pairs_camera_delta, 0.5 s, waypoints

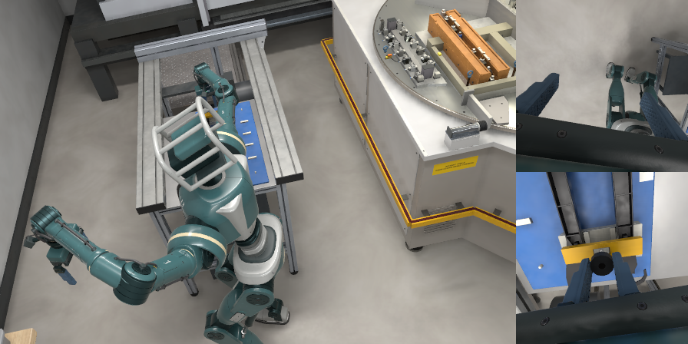R -229 -327 2325, 14 67 73, -96 27 -6, 29. L -521 264 1378, 14 67 73, 12 -74 66, 110. Base. Camera 1560, -14 -67 -73

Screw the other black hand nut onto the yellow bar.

R: position x=+3 y=+9 z=+13 grip=-10 | base forward=+0 left=+0 turn_left=+0.0
